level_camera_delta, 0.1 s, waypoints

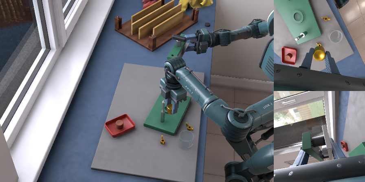R 212 1090 1460, -97 0 -23, 0 100 0, 52. L 144 1110 1076, 1 100 0, 53 -1 -85, 31. Base. Camera 1305, 1 69 72, 100 -1 0

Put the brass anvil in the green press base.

R501495499497500501460 L504500598500501500469 B500500500
